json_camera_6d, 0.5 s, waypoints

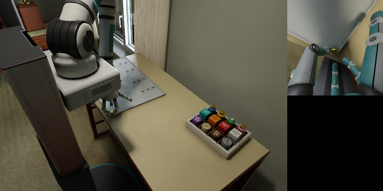R -181 70 1077, 0 77 64, 13 64 -76, 44, tips 0 -30 147, 113 -37 129, 18 24 147, -18 24 147, -113 -37 129. Base. Camera 799, 0 -77 -64
{"arm": {"position": [-0.181, 0.070, 1.077], "rotation": [0.991, -0.086, 0.101, 0.133, 0.636, -0.760], "gripper": 0.044, "thumb": [0.000, -0.030, 0.147], "index": [0.113, -0.037, 0.129], "middle": [0.018, 0.024, 0.147], "ring": [-0.018, 0.024, 0.147], "little": [-0.113, -0.037, 0.129]}, "base": [0.000, 0.000, 0.000]}

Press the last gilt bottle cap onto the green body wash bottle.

{"arm": {"position": [-0.181, 0.073, 1.079], "rotation": [0.991, -0.083, 0.104, 0.133, 0.638, -0.758], "gripper": 0.044, "thumb": [0.000, -0.029, 0.147], "index": [0.112, -0.036, 0.130], "middle": [0.018, 0.024, 0.147], "ring": [-0.017, 0.023, 0.146], "little": [-0.112, -0.036, 0.130]}, "base": [0.000, 0.000, 0.000]}
